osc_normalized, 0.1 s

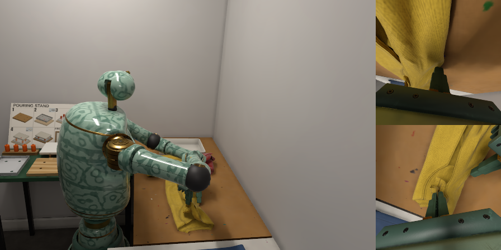R 385 -209 86, 1 0 -100, 87 50 1, 3. L 478 -130 20, -14 -59 -80, 97 -23 -1, 0. Base. Camera -102 -1266 878, 37 86 -34, 93 -37 7

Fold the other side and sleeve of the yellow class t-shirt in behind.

[0.004, 0.003, -0.004, -0.003, 0.003, -0.006, 1.00, 0.000, 0.000, 0.000, 0.000, 0.000, 0.000, 1.00, 0.000, 0.000, 0.000]
